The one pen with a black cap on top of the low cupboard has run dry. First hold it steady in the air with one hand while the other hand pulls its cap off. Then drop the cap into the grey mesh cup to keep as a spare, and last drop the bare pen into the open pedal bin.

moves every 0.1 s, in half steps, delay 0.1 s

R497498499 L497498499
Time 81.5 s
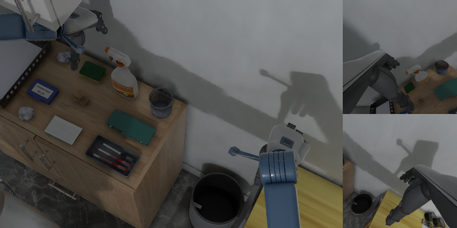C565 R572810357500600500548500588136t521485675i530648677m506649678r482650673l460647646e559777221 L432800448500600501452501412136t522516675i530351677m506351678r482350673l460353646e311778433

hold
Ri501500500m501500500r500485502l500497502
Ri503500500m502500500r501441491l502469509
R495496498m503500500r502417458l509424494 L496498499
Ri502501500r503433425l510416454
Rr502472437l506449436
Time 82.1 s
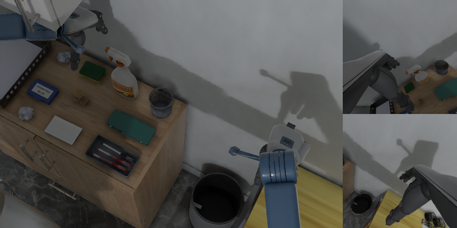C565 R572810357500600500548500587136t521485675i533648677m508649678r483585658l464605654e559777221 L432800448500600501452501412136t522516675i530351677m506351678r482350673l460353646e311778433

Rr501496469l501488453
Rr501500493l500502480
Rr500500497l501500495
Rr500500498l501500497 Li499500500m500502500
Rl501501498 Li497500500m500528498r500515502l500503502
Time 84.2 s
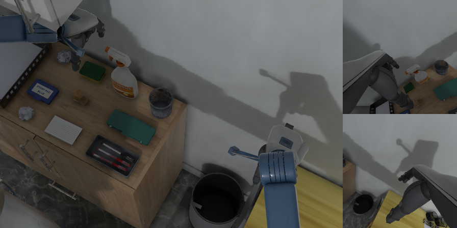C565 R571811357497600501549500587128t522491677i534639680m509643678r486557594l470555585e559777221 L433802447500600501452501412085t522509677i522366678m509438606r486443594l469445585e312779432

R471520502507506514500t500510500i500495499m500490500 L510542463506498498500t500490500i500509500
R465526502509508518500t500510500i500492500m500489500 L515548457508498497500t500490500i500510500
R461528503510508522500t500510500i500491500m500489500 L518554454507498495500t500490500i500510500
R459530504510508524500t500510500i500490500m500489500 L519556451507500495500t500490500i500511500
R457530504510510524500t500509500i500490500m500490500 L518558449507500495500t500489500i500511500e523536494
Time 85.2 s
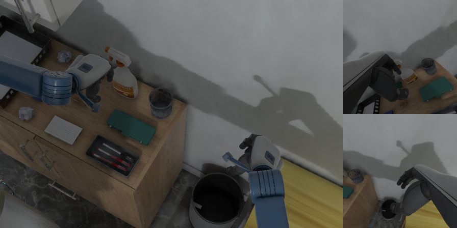C565 R551825361464591519560507579065t522522677i533610678m509608678r486557594l470555585e556769212 L443829425507599514455516412035t521475677i522399678m509438606r486443594l469445585e321797430

R459532504510510524500t500510500i500490500m500490500 L517558452507500495500t500494500i500501500
R456532503510510522500t500511500i500490500m500490500 L517558452507500495500t500498499i500506499m500500498r500500498l501499498
R455532503510510522500t500511500i500490500m500495500 L516558454507498495500t500501500i499501500m500499500r500500499l501500500e533540484
R455532503510508522500t500505500i500495500m500495500 L516558456506498498500t500498500i499502500m500500501
R457532504512508523500t500505500i500496500 L516556461506500498500t500497500m500500501r500500501
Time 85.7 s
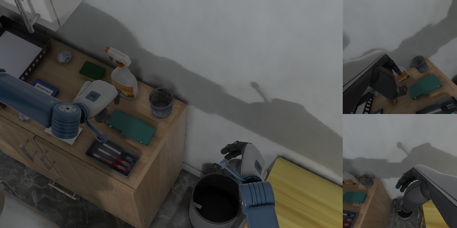C565 R539834363448580530565514575033t522538677i534593678m509592678r486557594l470555585e556766210 L449845413511597521456524413024t521467676i522404678m509438604r486443593l470444584e329809426

R457534504510510524500t500503499l500500499 L515556463504500499500t500496500
R456534503510510522500t499502499i500499500 L513554464503500497500t500498500i500503500m500500499r500500499l500500499e523536481
R455534503510510522500t499502500 L512554466503500497500t500501500i500501500m500499500r500499500l500499500e521532482
R455532503510510522500 L510554469503500497500t500501500m500500501r500499500e519532481
R455534503510510522500t500501500 L509554471t500498500r500500501e516532480
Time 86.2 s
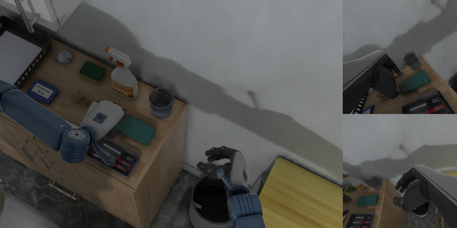C565 R528843365435564542567521571025t521543677i534589678m509589678r486557594l470555584e555771210 L453860403512596525457528414020t521464676i521406678m509438605r486443593l470445584e336819421

R459532504509510520500 L508554474e514530480
R463528504509508518500 L507550478502500499500t500498500l500501500e511528483
R469520502507506514500 L505544483e509522484
R475516500505506513500 L504536486e506518487
R481512500503504509500 L502526489e506512492
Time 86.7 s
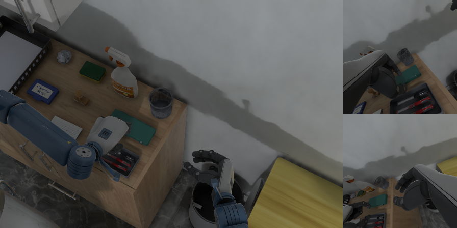C565 R518850367429548551568527568024t521544677i534590678m509589678r486557594l470555584e553783209 L456874397513596527458530414018t522462676i522405678m509439606r486443594l470445585e340827416

R485508501502502506500 L500516494
L499506496
hold
hold
hold
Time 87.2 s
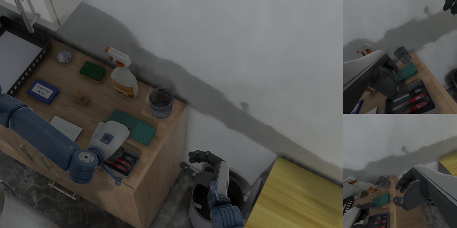C565 R515852368427543553567530568024t521544677i534590678m509589678r486557594l470555584e551787208 L457878396513596527458530414018t522462676i522405678m509439606r486443594l469445585e340829415

hold
R495496498
R493496498 L496496499
R493496498
R495496498 L496496499
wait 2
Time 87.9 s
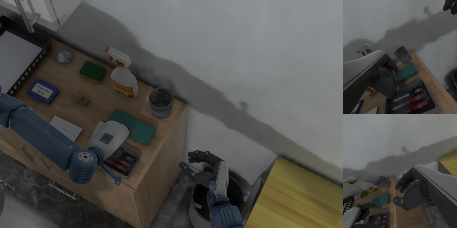C565 R515852368427543553567530568024t521544677i534590678m509589678r486557594l470555584e551787208 L457878396513596527458530414018t522462676i522405678m509439606r486443594l469445585e340829415

L497500499
L497504497
L497506497
L497508497
L497510497
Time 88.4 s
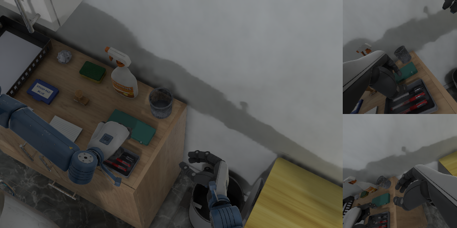C565 R515852368427543553567530568024t521544677i534590678m509589678r486557594l470555584e551787208 L457879396513596527458530414018t522462676i522405678m509439606r486443594l469445585e340829414

L496510495
L495508498
L495508498
L497510497
L497510497
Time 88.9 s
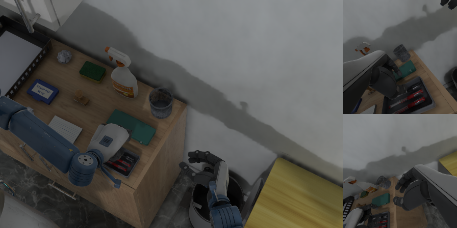C565 R515852368427543553567530568024t521544677i534590678m509589678r486557594l470555584e551787208 L456882395513596526458530414018t522462676i522405678m509439606r486443594l469445585e339831413

L497508497
L497508497
L497510497
L497510499e499498503
L497510499
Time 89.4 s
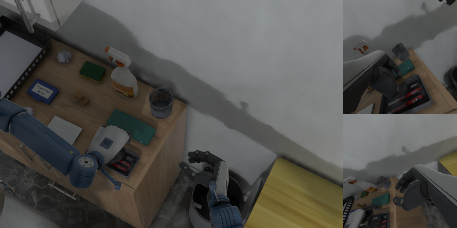C565 R515852368427543553567530568024t521544677i534590678m509589678r486557594l470555584e551787208 L456885394513596527458529414018t522462676i522405678m509439606r486443594l469445585e339832412

L497508499
L497510497
L494506496
L493502492
L492498490
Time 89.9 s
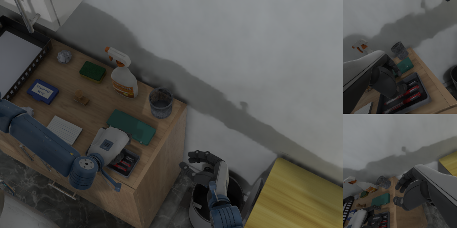C565 R515852368427543553567530568024t521544677i534590678m509589678r486557594l470555584e551787208 L456887394513596526458529414018t522462676i522405678m509439606r486443594l469445585e339833412

L492498490
L492498488
L492498488
L492498490
L492498490
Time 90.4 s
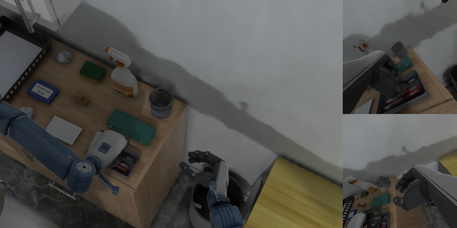C565 R515852368427543553567530568024t521544677i534590678m509589678r486557594l470555584e551787208 L454887391513596527458530414018t522462676i522405678m509439606r486443594l469445585e338834411

L494494496
L497490499t500499500i500502500e503492508
L499488504t500496500i500506500
L501490504498502501500t500493500i501509500
L504492501496502501500t500490500i501511500
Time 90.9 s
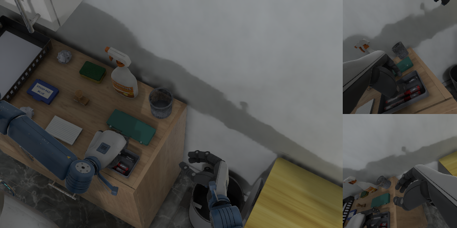C565 R515852368427543553567530568024t521544677i534590678m509589678r486557594l470555584e551787208 L454886391513596526458530414014t522459676i522409678m509439606r486443594l469445585e338833411

L506492498494500502500t499490500i500506500
L508494497494500502500t499496500i500506500
L509498495493500505500t500497500i500503500
L508498493493500505500t501500500i500503499m500500499r500500499
L508498493492500503500t501496499i501505498m500500496r500500496l501499497
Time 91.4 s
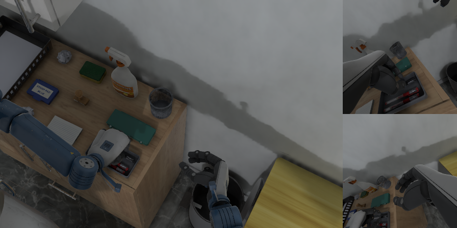C565 R515852368427543553567530568024t521544677i534590678m509589678r486557594l470555584e551787208 L456885390511597522456524413000t521450676i523419679m509439606r486443594l469445585e340833412

L506498494492500503500t500498500i500499500m500499500r500500499l501500500
L507498495494500502500t500499500i500501500m500500501l501500500
L507498495494500502500t500498499i500502499m500500497r500499498l500499498
L506500494494500502500t500497499i501504499r500500496l501500496
L502500495496500501500m500500495r500500496l501500496
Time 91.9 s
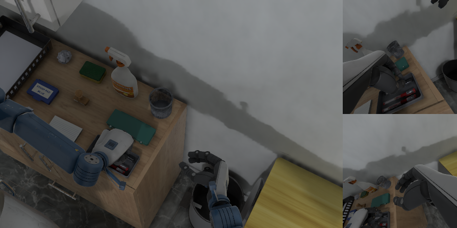C565 R515852368427543553567530568024t521544677i534590678m509589678r486557594l470555584e551787208 L458885388508598516456518412000t522447676i523422677m509438604r486443592l470444583e343833411

L499498498i500501500m500500495r500500496l500499497
Lr500499496l500499497
Lt499503501i499495501m500500507r500500506l500501505
Lt500504501i499494501
L497500499t500503501i499495501
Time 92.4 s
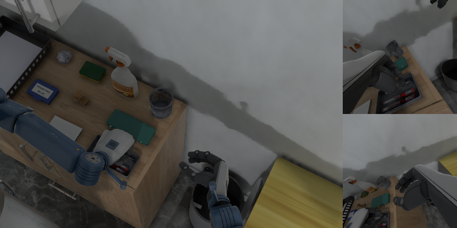C565 R515852368427543553567530568024t521544677i534590678m509589678r486557594l470555584e551787208 L459886388507599514456516412000t521446676i523422677m509438602r486443591l470445582e343833411

L497502497
L496506495
L494504496e503498503
L495502498
hold
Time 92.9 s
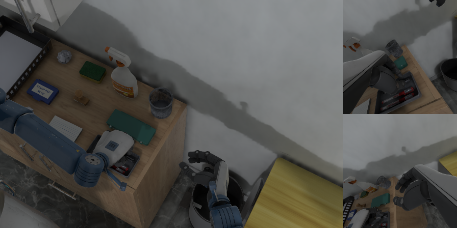C565 R515852368427543553567530568024t521544677i534590678m509589678r486557594l470555584e551787208 L458887387508599514456516412000t521448676i523419678m509438605r486443594l470445584e343834411

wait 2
L499500498
L499504498
L497506499
L497506499
L497504499
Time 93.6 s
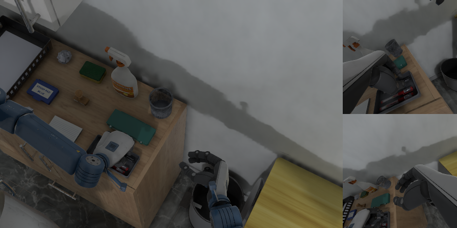C565 R515852368427543553567530568024t521544677i534590678m509589678r486557594l470555584e551787208 L458888387507599514456516412000t521448676i523419678m509438605r486443594l470445584e343834411

L497504499
L497504499
L497504499
L497504499
L497504499
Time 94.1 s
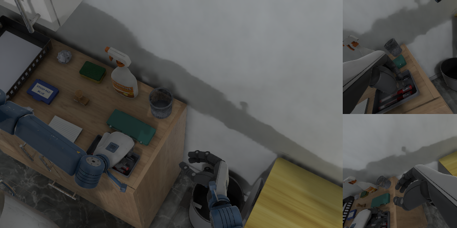C565 R515852368427543553567530568024t521544677i534590678m509589678r486557594l470555584e551787208 L458890387507599514456516412000t521448676i523419678m509438605r486443594l470445584e343835410

L497504499
L497498499
Lt500501500
hold
hold
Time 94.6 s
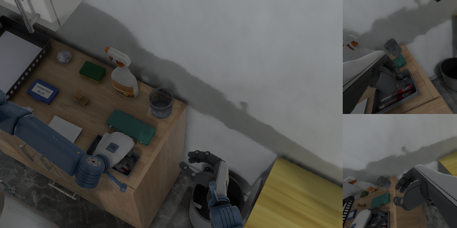C565 R515852368427543553567530568024t521544677i534590678m509589678r486557594l470555584e551787208 L458890387507599514456516412000t521448676i523419678m509438605r486443594l470445584e343835410

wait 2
L498498501502500499500
L498500501504500499500t500499500i500501500
L499500503506500498500t500496500i501504500
L499500503505500496500
L501500502t500496500i500504500
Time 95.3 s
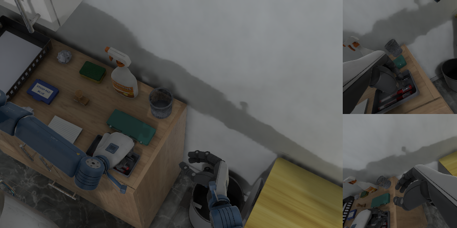C565 R515852368427543553567530568024t521544677i534590678m509589678r486557594l470555584e551787208 L459890387508598516456518412000t521447676i523420678m509438605r486443594l470445584e343835410

L499500503502500499500t500496500i500504500
L499500504t500499499i500502499
Lt501497498i501504498m500500496r499500496l500499497
L501502502m500501495l501500496
L501500502t500495499m500500495r500500496l501499496
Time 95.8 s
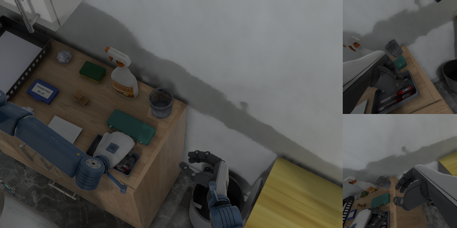C565 R515852368427543553567530568024t521544677i534590678m509589678r486557594l470555584e551787208 L459890388509598518456520412000t522445676i523424678m509438603r486443591l470444582e343835410

Li500504499m500500495r500500496l501499496
Lm500500496r500499496
Lm500500496r500499497l500499497
Lm500499497r500499497
L496500501
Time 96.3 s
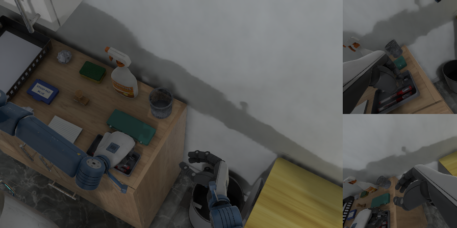C565 R515852368427543553567530568024t521544677i534590678m509589678r486557594l470555584e551787208 L460890388509598518456520412000t521444676i523424678m509438596r486442586l470443577e343835410

L496498501499500498500r499498498
L496496501499500496500
L494494502496500495500
L494490500495502493500
L494486500495502491500
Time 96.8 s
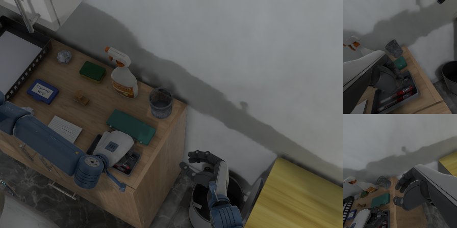C565 R515852368427543553567530568024t521544677i534590678m509589678r486557594l470555584e551787208 L459890389512598516456519412000t521444676i523424678m509437595r486441584l469442576e341835410

L492486501494500489500
L492486503493500487500
L491486503492502488500
L492484501492502488500e469488509
L492486501494500489500
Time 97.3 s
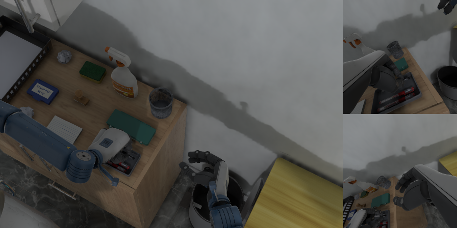C565 R515852368427543553567530568024t521544677i534590678m509589678r486557594l470555584e551787208 L458886389521597510457518412000t521444676i523424678m509437595r486441584l469442576e334834411

L494488500495500491500
L494490502495500491500
L494492502495502493500
L496494499496502495500
hold
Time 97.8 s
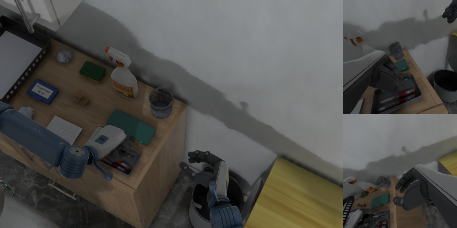C565 R515852368427543553567530568024t521544677i534590678m509589678r486557594l470555584e551787208 L458884389528596505458517411000t521444676i523424678m509437595r486441584l469442576e327832411

hold
hold
L502498495
L511498490
L522498484
L529498479e543510496
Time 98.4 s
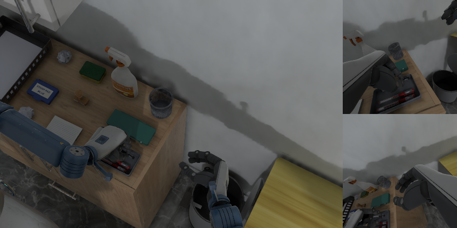C565 R515852368427543553567530568024t521544677i534590678m509589678r486557594l470555584e551787208 L459884388529596505458517411000t521444676i523424678m509437595r486441584l469442576e328833411

L534498475e549510494
L536496475502500499500e550512491
L532498476e549512489
L527500480503500501500
L518502485503500503500
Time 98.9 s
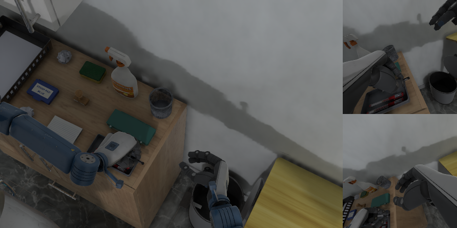C565 R515852368427543553567530568024t521544677i534590678m509589678r486557594l470555584e551787208 L468884382529596505458518411000t521444676i523424678m509437595r486441584l469442576e339836409

L507502491504500505500
L501502497
Lt501497499i501503499
Lt500499500i500501500
Lt500501500i500499500
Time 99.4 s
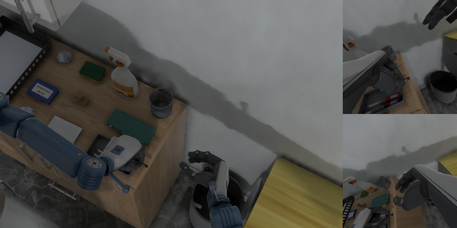C565 R515852368427543553567530568024t521544677i534590678m509589678r486557594l470555584e551787208 L471885381526596507457518411000t521444676i523424678m509437595r486441584l469442576e345837408

hold
Lt500501500i500499500
Lt500501500i500499500
Lt500503500i499497500
Lt500506500i499494500m500500503r500501503l500501502
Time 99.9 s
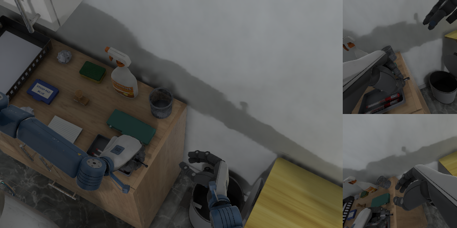C565 R515852368427543553567530568024t521544677i534590678m509589678r486557594l470555584e551787208 L471885381526596507457518411000t521446676i523422678m509437595r486441584l469442576e345837408

Li499494500m500502505r500502506l501502504
Li499495500m500502506r500501507l501502504
Lm500502505r500501506l501502504
Lm499500503r500500503l500500502
Lm499499503r500500502l501500502
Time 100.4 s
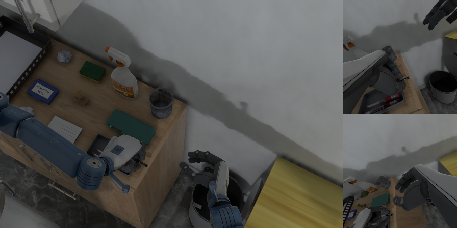C565 R515852368427543553567530568024t521544677i534590678m509589678r486557594l470555584e551787208 L471885381526596507457518411002t521452676i522416678m509439602r486443591l470445581e345837408

Lr500500502l501499502
Lm500499502
Lm500500501
Ll500500501
L497498499
L501502496
L506506494
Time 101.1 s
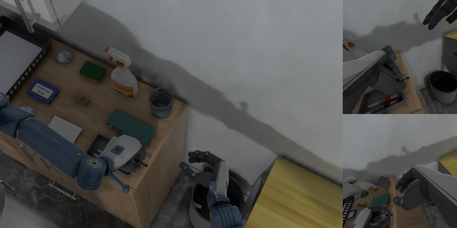C565 R515852368427543553567530568024t521544677i534590678m509589678r486557594l470555584e551787208 L471885381526596507457518411003t521452676i522415678m509438605r486443594l470445584e345837408

L508506493
L508506493
hold
hold
hold
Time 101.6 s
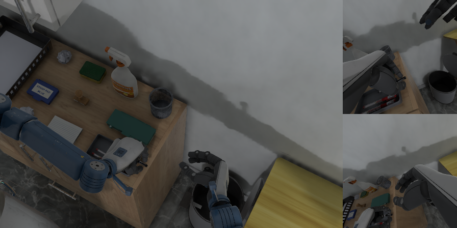C565 R515852368427543553567530568024t521544677i534590678m509589678r486557594l470555584e551787208 L473886379526596507457518411003t521452676i522415678m509438605r486443594l470445585e347839406

Lt500497500i500502500
Lt500496500i500504500
Lt500496500
Lt500496500i500504500
Lt500501500i500501500
Lt501496498i501505498m500500499r500500499l501500499
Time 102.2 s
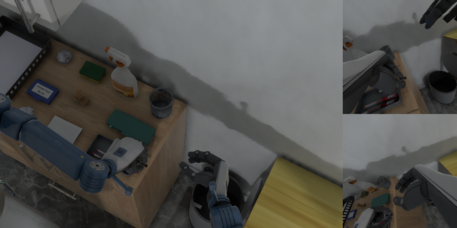C565 R515852368427543553567530568024t521544677i534590678m509589678r486557594l470555584e551787208 L473886379526596507457518411000t521448677i522418678m509438605r486443594l470445585e347839406

Lt501491497i501509497m500500495r500500496l501500496
Lt501488496i502510496
Lm500500495r500500496l501499496
Lm500500496r500500496l501499496
L497492499497500499500m500500496r500500496
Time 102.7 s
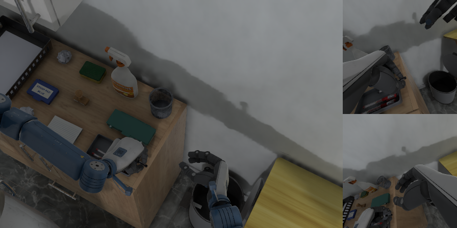C565 R515852368427543553567530568024t521544677i534590678m509589678r486557594l470555584e551787208 L473886379526596507457518411000t521447676i523420677m509438600r486443590l470444580e347839406

L498480501497498497500i501510497m500500496r500499496l500499497
L496460501493496492500m500500496r500499496l500499497e493490509
L494440502487496488500m500500496r500499496l500499497e485486512
R494498500 L494430506483494483500m500500496r500499496l500499497e475486513
R490498501501500502500 L492432513480492479500m500500496e463490511
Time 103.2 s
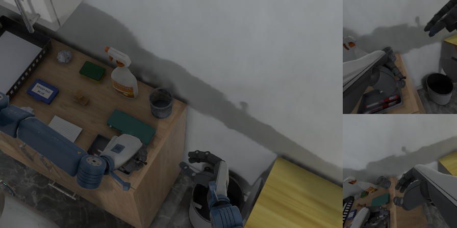C565 R515852368427543553567530568024t521544677i534590678m509589678r486557594l470555584e551787208 L473879379531595502460515410000t521447676i523420677m509437594r486442583l470442575e344837408

R484498503501502504500 L490442520477490476500m500499497r499498498l500499498
R481500507501502504500 L488454525475490477500
R475502509501502504500 L488468525474490475500
R470502511502504506500 L488474527476490474500r500498499
R464504513501504508500 L487478528476490474500e439498494
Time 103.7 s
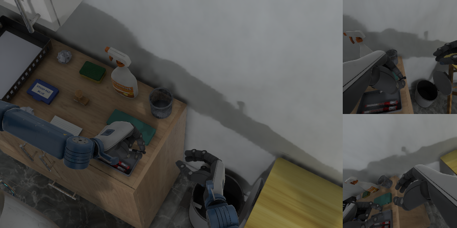C565 R512852369427541554567531567024t521544677i534590678m509589678r486557594l470555584e549793208 L472866383547587489469504405000t521447676i523420677m509436590r486440580l469441572e331836409

R459504516501504510500 L487478530476490474500e440496493
R454504520502506512500 L488480527476490474500e443500488
R450506520502506512500 L488478527476490474500e445502483
R450508520505506513500 L488478527476488474500e447504482
R448506522505506513500 L488478527476488474500
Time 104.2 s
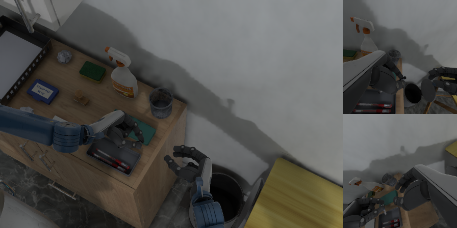C565 R501854374426533558567537565024t521544677i534590678m509589678r486557594l470555584e542812209 L470858391569568475477487403000t521447676i523420677m509436590r486439579l469441572e315836406

R448508522502506512500 L488482525476490474500
R448506522502506512500 L488482527476490474500
R450506520502506512500 L490480527476490474500
R452506519502506512500 L490480525477490476500
R457506517504506511500 L490480525477488476500e469508479
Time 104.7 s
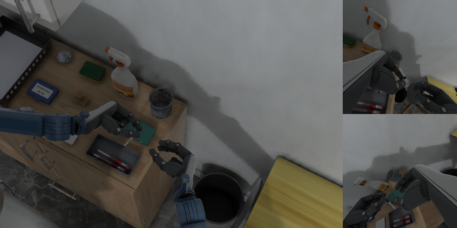C565 R488856381426522563565543562024t521544677i534590678m509589678r486557594l470555584e529832212 L469852398584545470482471406000t521447676i523420677m509436590r486439579l469441572e303838400

R463506515503504509500 L490480525477488476500
R470504511501504508500 L492482524477490476500
R474502509500502506500 L494484519480492479500
R479502507501502504500 L495488515486492484500
R485502505501502502500 L494490508490494489500
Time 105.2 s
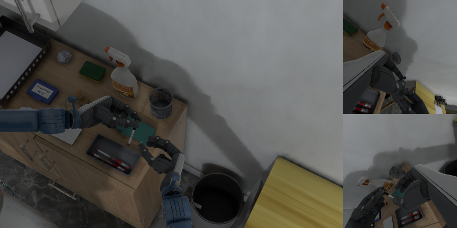C565 R479857385426515566564548561024t521544677i534590678m509589678r486557594l470555584e518844215 L468846404593520470482455412000t521447676i523420677m509436590r486439579l469441572e296840394

R490500501501502502500 L497494503493496492500
L498494501
hold
hold
hold
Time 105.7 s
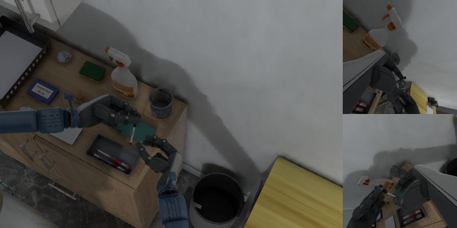C565 R477857386427513567564548560024t521544677i534590678m509589678r486557594l470555584e514847216 L467845406595513472481452414000t521447676i523420677m509436590r486439579l469441572e295843391

hold
hold
hold
R499500498
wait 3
R492500507502500499500
R486502515505498496500
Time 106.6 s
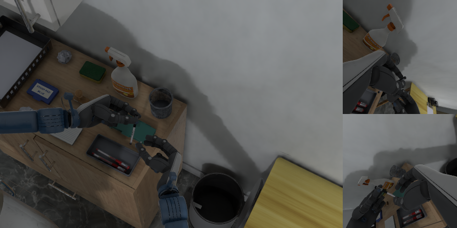C565 R478858386427513567564548560024t521544677i534590678m509589678r486557594l470555584e515847216 L467845406595513472481452414000t521447676i523420677m509436590r486439579l469441572e295843391

R480506526507498495500
R477510531508500493500
R476510529506500494500
R477506525505500496500e480524528
R479502520e481520524
